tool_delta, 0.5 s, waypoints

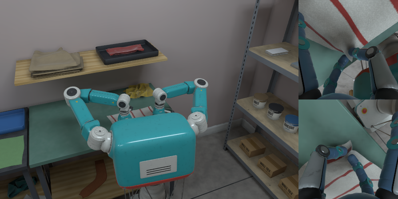R 66 1030 1287, 0 100 -1, -93 -1 -37, 6, tips 0 -12 121, 86 0 117, 0 8 120, -85 0 117. L -144 1019 1202, 0 100 0, 93 -1 37, 4, tips 0 10 121, 86 0 116, 0 -8 120, -86 0 117. Base. Camera 1858, 0 55 83, 100 0 0

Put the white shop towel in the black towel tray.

R496514478500499500533t500486502i510500492m500519503r490500492 L516499484500501500533t500515502i510500492m500483503r490500492 B500500500
